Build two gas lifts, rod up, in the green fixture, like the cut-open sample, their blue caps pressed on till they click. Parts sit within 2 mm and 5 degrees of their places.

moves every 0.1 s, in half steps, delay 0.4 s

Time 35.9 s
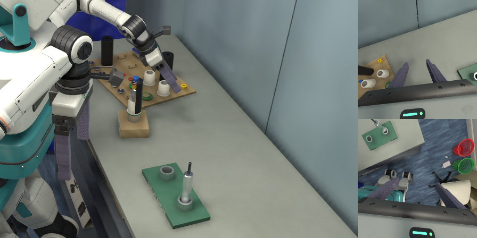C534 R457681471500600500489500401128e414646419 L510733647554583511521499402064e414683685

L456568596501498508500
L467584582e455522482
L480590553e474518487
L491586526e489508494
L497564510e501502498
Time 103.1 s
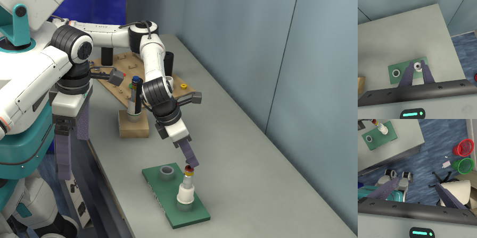C534 R457681471500600500489500401128e414646419 L527730536543589514530500405025e486671601

hold
hold
L500500500500500500515
hold
hold
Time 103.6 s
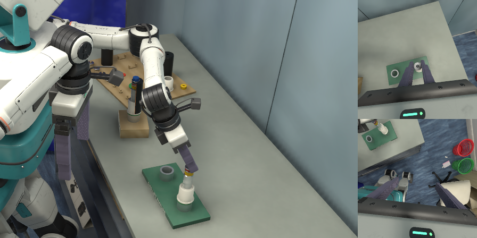C534 R457681471500600500489500401128e414646419 L527734536543589514530500405025e486672601

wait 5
L500482500
L500460503
L498444522
L496440546
L491456581
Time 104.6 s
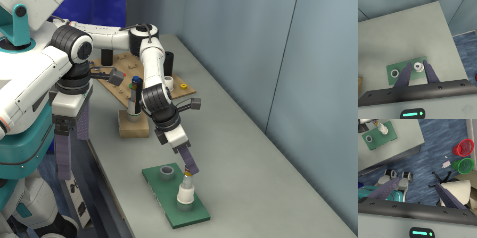C534 R457681471500600500489500401128e414646419 L527733536543589514530500405040e486671601

L489478612
L488492626
L487500631502498501506
L487506631
L487508631502498501511
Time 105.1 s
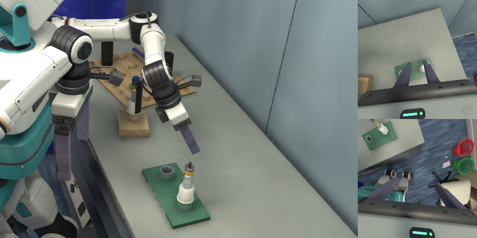C534 R457682471500600500489500401128e414646419 L526721546544589514530500405040e485666611

L485508632e435508615
L485508630502498501506e425508609
L485508630e416512597
L487510631502498501504
L487508631
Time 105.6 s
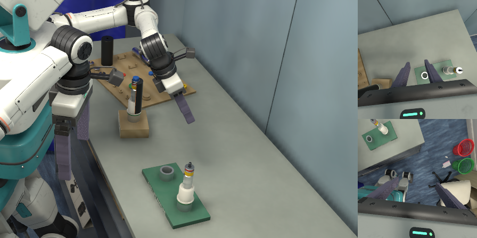C534 R457681471500600500489500401128e414646419 L522720585544589514531500405051e472668652

L485508630500500500503
L485510630
L487510631502498501500
L488508629
L488510629
